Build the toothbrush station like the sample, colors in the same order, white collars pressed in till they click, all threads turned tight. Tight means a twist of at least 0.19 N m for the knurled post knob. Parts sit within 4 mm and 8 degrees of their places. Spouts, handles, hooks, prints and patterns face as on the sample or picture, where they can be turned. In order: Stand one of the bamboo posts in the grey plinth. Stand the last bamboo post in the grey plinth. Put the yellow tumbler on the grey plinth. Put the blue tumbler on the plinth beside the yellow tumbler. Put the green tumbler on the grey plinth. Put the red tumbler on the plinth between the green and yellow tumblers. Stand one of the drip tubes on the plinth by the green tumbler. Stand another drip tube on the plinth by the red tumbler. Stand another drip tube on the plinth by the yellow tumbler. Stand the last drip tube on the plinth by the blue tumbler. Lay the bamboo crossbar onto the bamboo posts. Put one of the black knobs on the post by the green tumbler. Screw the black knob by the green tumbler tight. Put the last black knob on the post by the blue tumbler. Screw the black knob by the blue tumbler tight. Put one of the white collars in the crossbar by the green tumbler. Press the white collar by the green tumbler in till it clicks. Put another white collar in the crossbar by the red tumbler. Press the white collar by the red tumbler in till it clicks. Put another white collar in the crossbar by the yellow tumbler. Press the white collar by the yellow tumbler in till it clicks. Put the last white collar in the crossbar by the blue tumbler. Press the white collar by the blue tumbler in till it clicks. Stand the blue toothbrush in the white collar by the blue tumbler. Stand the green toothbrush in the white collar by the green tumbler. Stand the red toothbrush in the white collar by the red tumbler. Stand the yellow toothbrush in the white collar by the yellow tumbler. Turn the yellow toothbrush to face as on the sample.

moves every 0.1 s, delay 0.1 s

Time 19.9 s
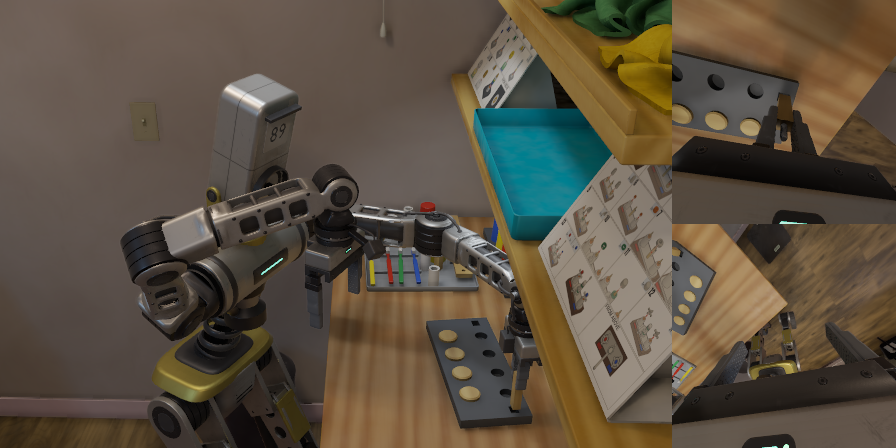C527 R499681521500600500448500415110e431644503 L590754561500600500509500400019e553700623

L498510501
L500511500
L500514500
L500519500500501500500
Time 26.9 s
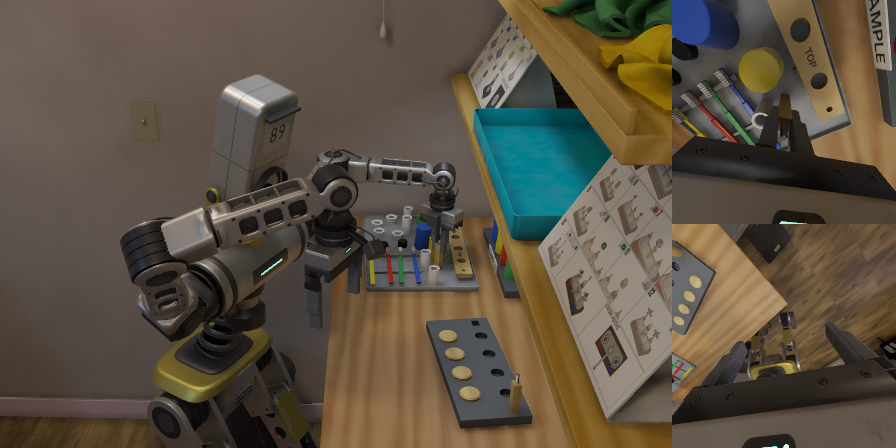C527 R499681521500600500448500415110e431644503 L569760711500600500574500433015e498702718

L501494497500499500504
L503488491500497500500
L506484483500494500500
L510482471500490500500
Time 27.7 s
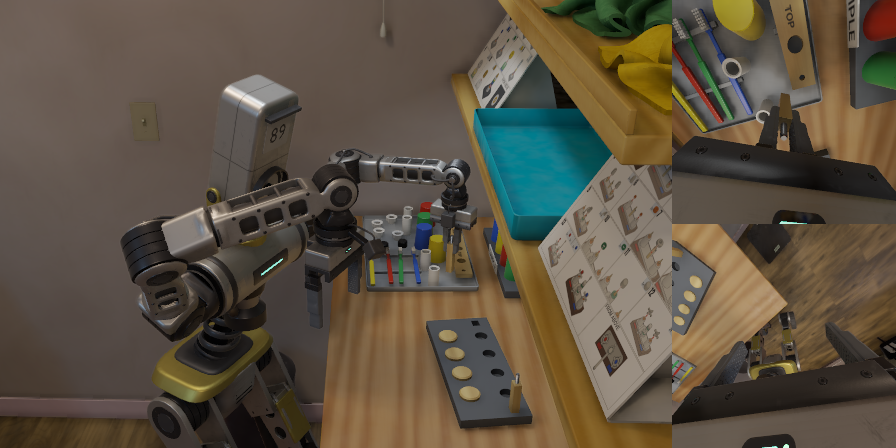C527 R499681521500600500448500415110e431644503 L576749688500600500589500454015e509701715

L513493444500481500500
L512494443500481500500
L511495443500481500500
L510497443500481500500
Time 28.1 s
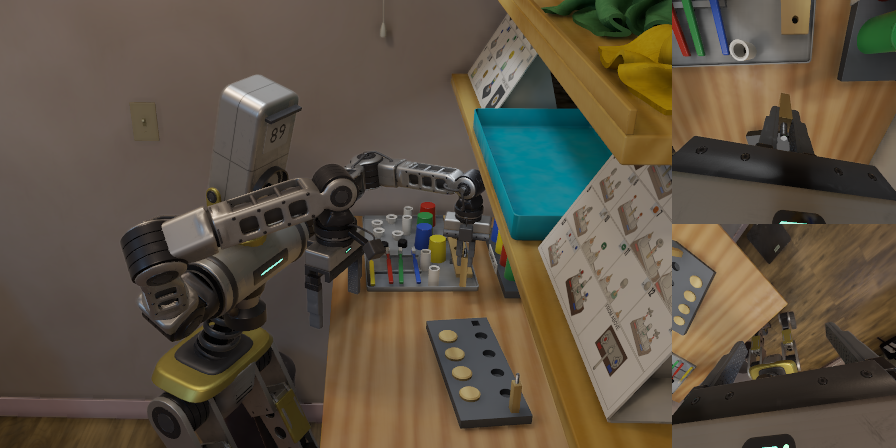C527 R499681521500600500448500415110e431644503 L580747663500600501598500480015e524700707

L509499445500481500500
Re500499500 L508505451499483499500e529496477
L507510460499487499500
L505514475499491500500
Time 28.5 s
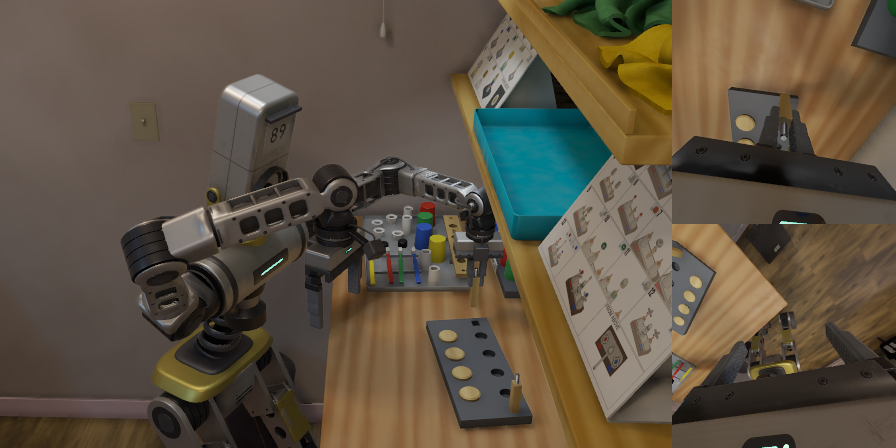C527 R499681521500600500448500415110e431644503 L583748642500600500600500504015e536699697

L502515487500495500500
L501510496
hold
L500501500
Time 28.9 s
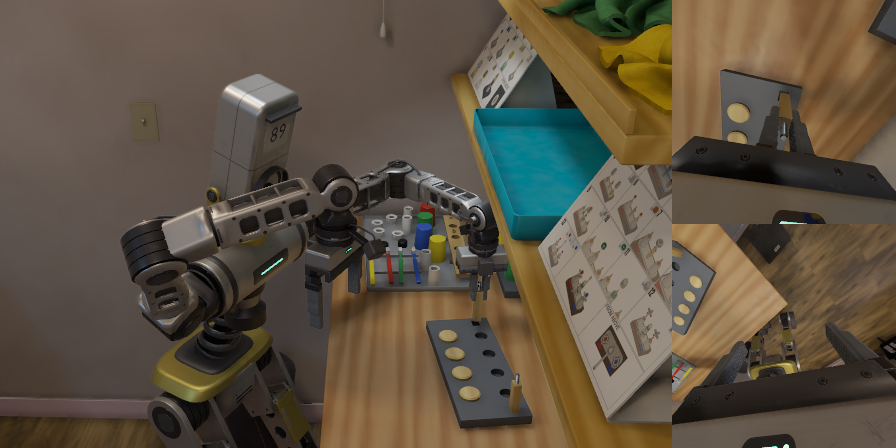C527 R499681521500600500448500415110e431644503 L583753639500600500600499508015e538700695

hold
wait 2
L500503500
L499507500499499500500
L499510500
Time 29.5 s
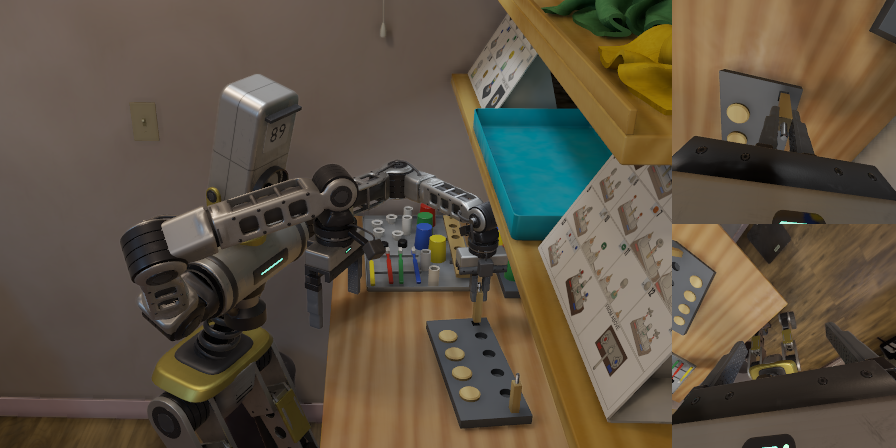C527 R499681521500600500448500415110e431644503 L583754639500600500600500509015e538700695

L499511500
L500514500
L500518500
L500519500
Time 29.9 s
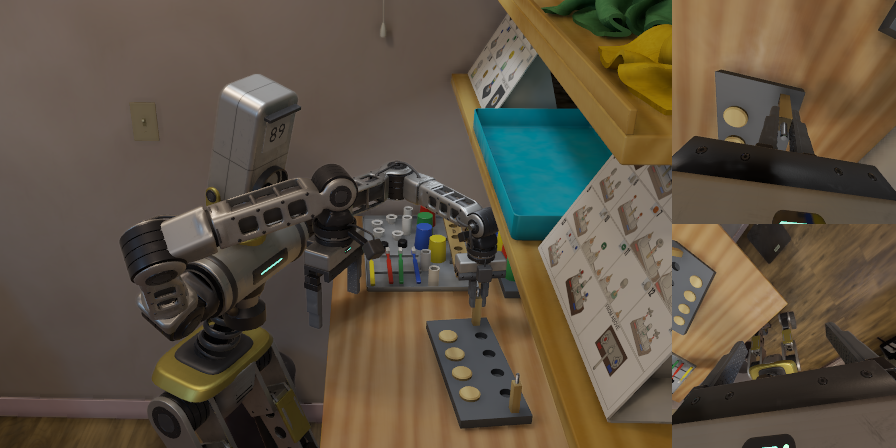C527 R499681521500600500448500415110e431644503 L583759639501600500600499509015e538701695

L500518500
L500517500
hold
hold
L500509500
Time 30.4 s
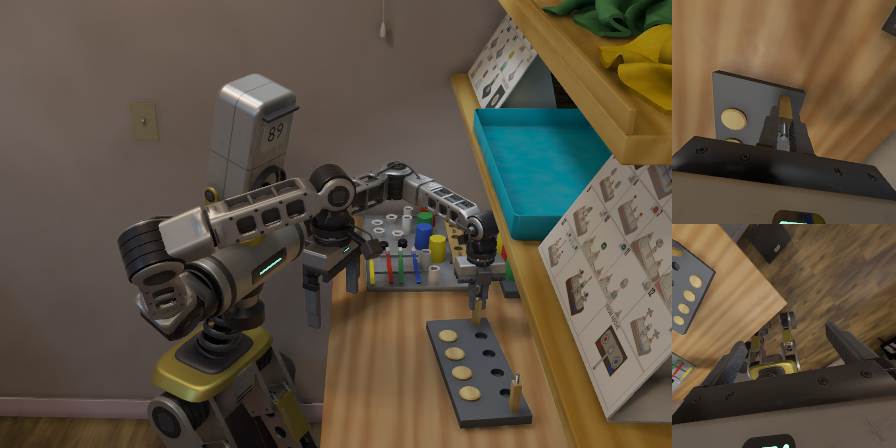C527 R498681521501600500448500415110e431644503 L583759639501600500600499509015e538701695

L500501500500500501518
L500500500
hold
L500498500
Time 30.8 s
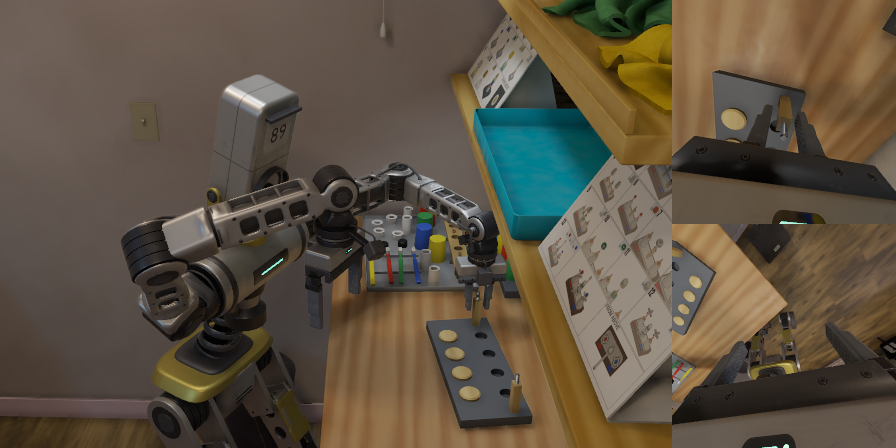C527 R499681521500600500448500415110e431644503 L583759639500600500600500509033e538701695

hold
L500494502
L500490504
L499489508
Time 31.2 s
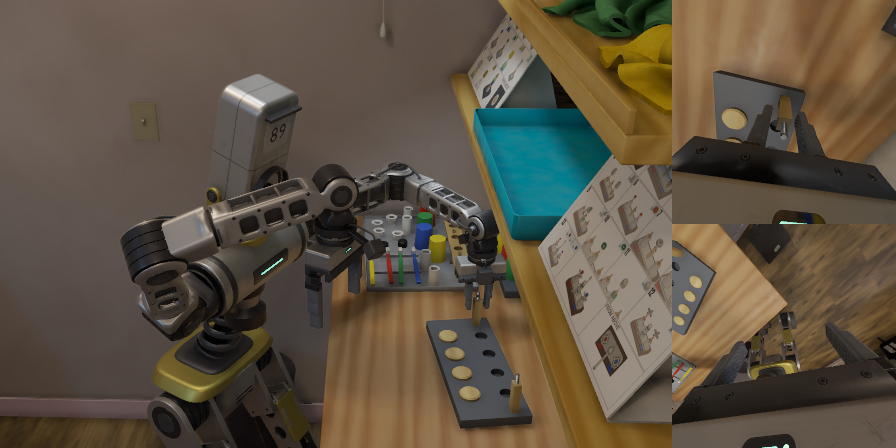C527 R499681521500600500448500415110e431644503 L583757639500600500600500510033e537701696

L498491513500500500531
L496493526
L494495538
L492496548
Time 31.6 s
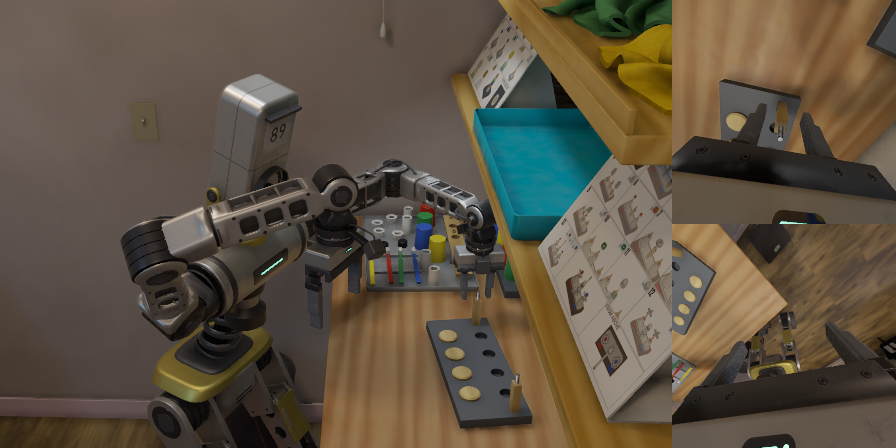C527 R499681521500600500448500415110e431644503 L582754648500600500600500509064e531701702

L490496554500499500500
L488497556
L488497554
L490497548
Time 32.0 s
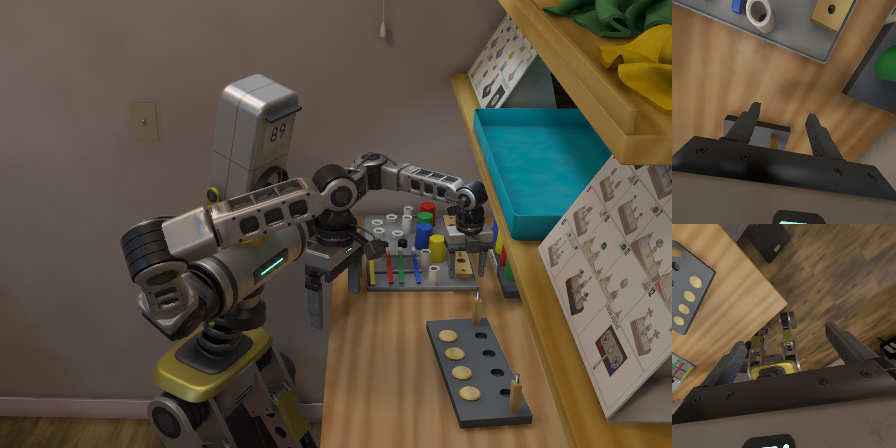C527 R499681521500600500448500415110e431644503 L579752671500600499599500510064e517700712

L492498543500499501500e477502510
L492498540e480503508
L492497540501499500500e481502507
L491497546e480501507
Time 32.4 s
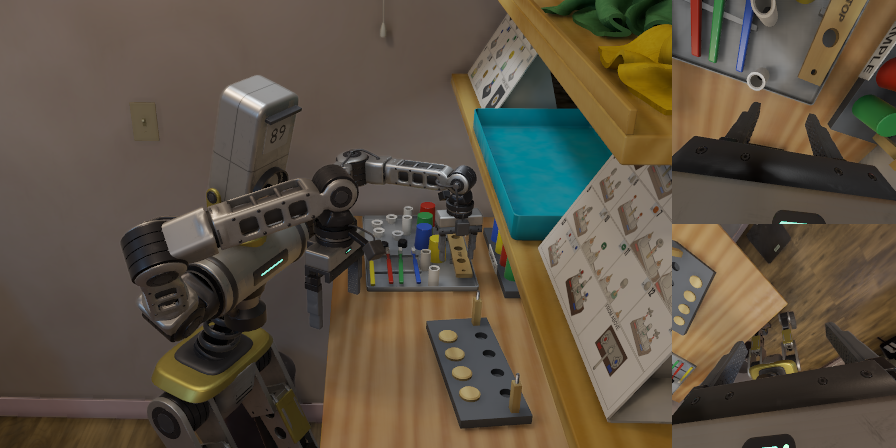C527 R499681521500600500448500415110e431644503 L576751689500600499599500511064e507701716

L490497552e481501505
L490497555500499500500e483500504
L491497552e488500502
L492498544e492500501
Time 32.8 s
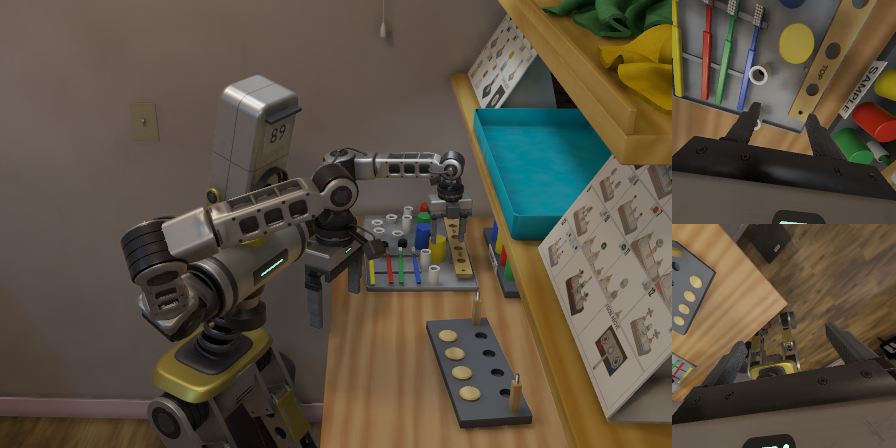C527 R499681521500600500448500415110e431644503 L573750711500600499599500512064e500701718

L493501535e495500501
L495507525e498501500
L497512517
L499514509
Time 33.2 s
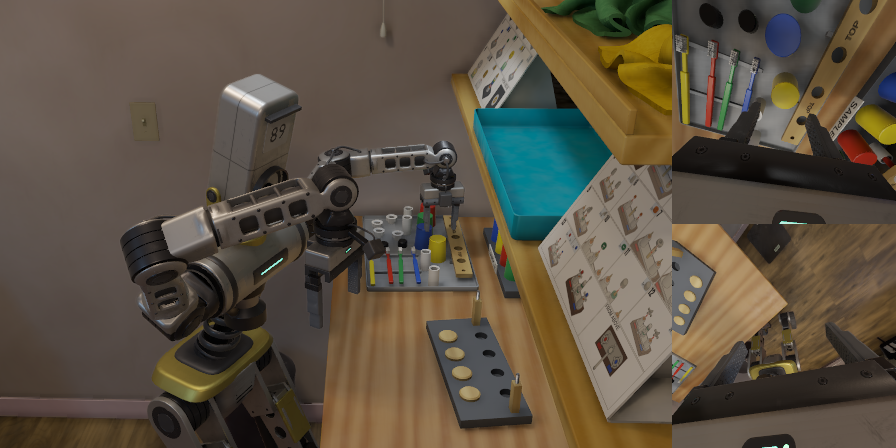C527 R499681521500600500448500415110e431644503 L570751725500600499599500512064e499701718

L499513504
L500508501
hold
L500501500
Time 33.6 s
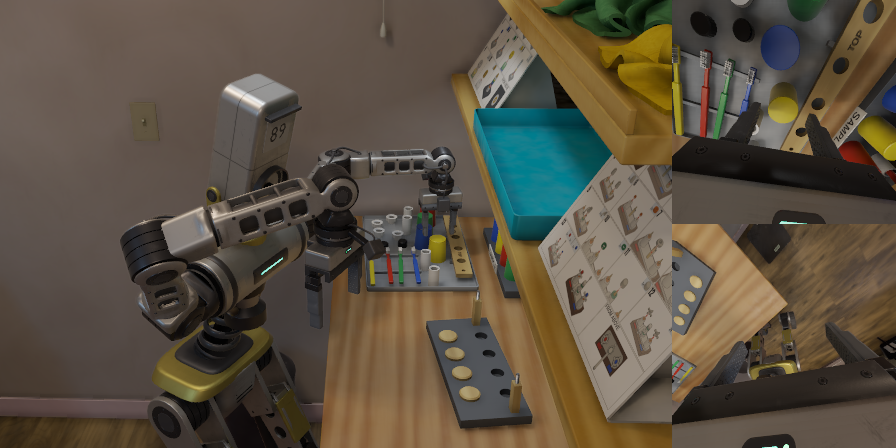C527 R499681521500600500448500415110e431644503 L570756727500600500599500512064e499701718

hold
L500500500
hold
L500501500
L500507499500499500500
L499514499
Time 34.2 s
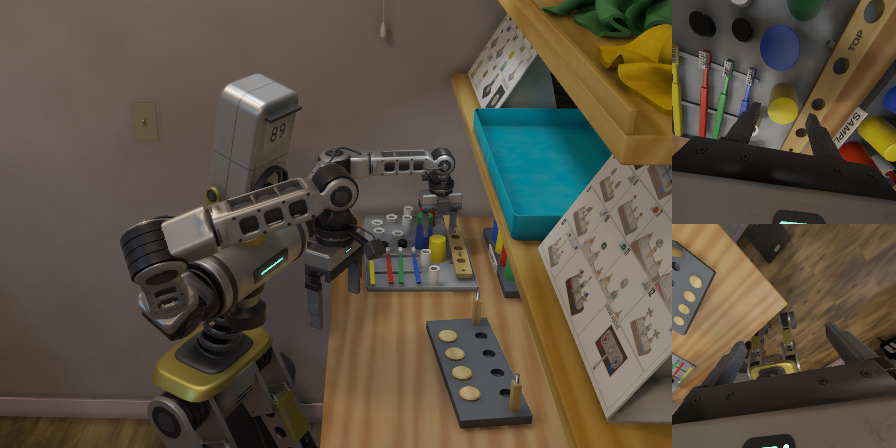C527 R499681521500600500448500415110e431644503 L570757727500600500599500513064e499701718

L499520499
L500522500
L500516500
L500508500500500500482
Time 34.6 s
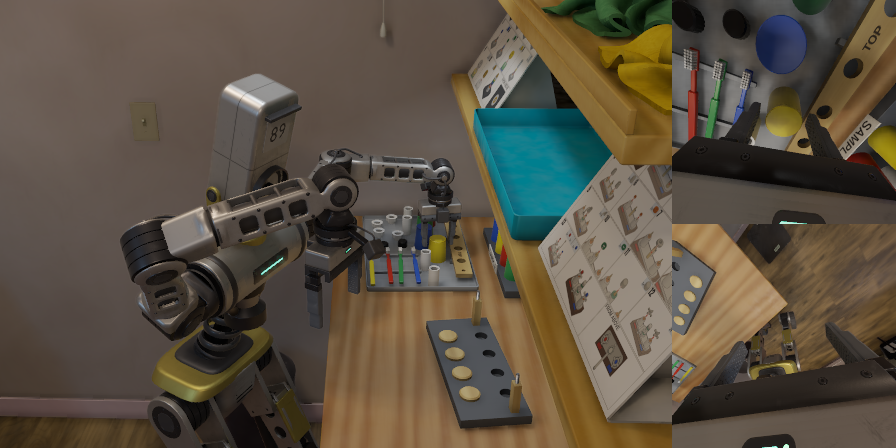C527 R499681521500600500448500415110e431644503 L570765726500600500599500513064e499702718

L500503500
L500502500
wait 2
L500497499
L501492499
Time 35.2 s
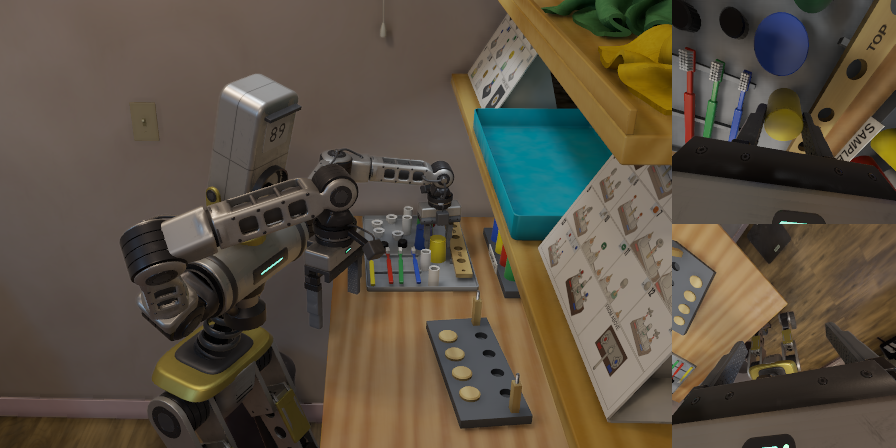C527 R499681521500600500448500415110e431644503 L570765726500600500599500513047e499702718

L502483496e501502500
L503477492
L505478489
L506483487
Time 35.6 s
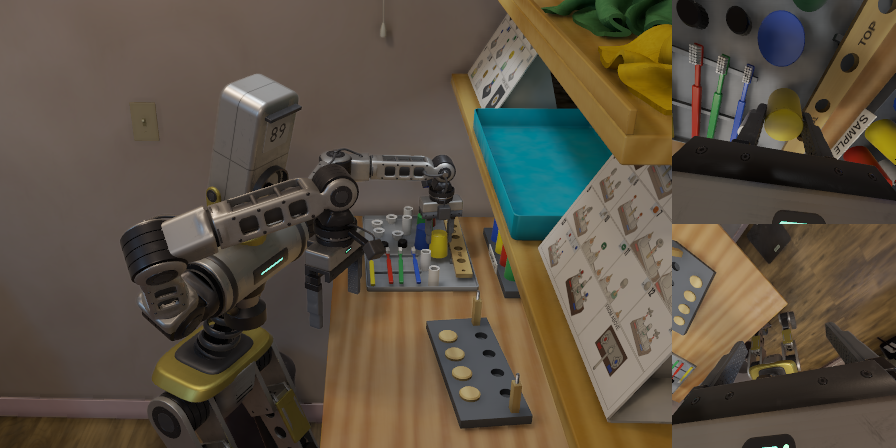C527 R499681521500600500448500415110e431644503 L571758724500600500599500513047e499702718

L508485480
L509486472
L508487461
L506489452
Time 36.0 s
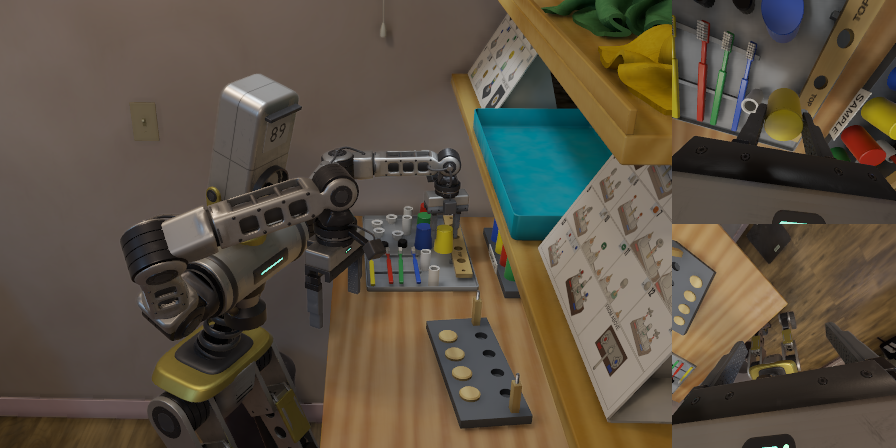C527 R499681521500600500448500415110e431644503 L574752714500600500599500513047e502701717

L504492445e512501496
L501495443e514502495
L499496442e516502494
L498498442
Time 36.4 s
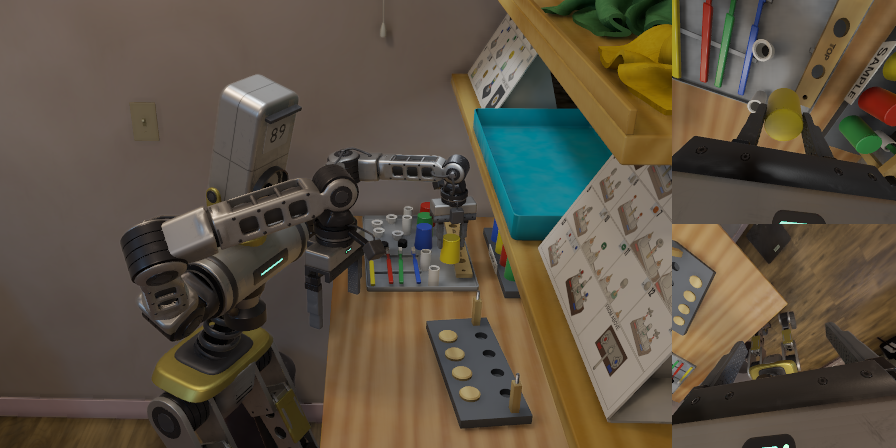C527 R499681521500600500448500415110e431644503 L574748691500600500599500513047e508701715

L497499442
L497499442
L497499442
L497499442
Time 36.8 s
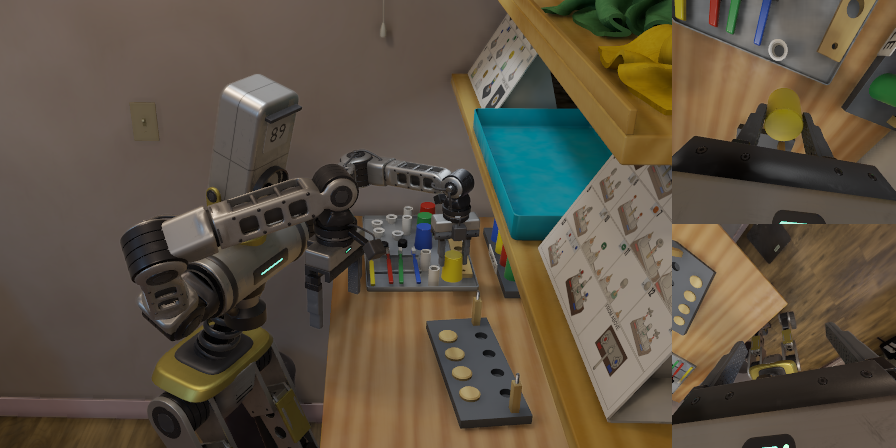C527 R499681521500600500448500415110e431644503 L572748666500600500599500513047e518700711

L497500442
L496500442
L496501442
Re501500500 L497501442e537497468
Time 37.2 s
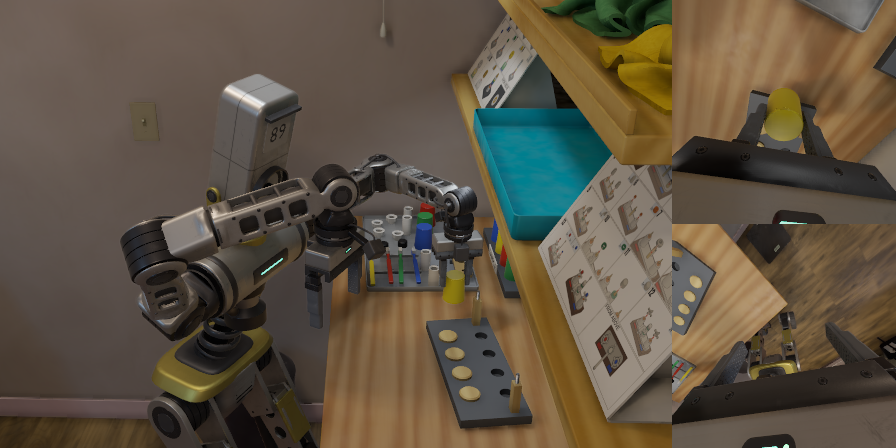C527 R499681521500600500448500415110e431644503 L569748641500600500599500513047e533700700

L497502442e536497464
L498503444e533497461
L498509450
L498513458
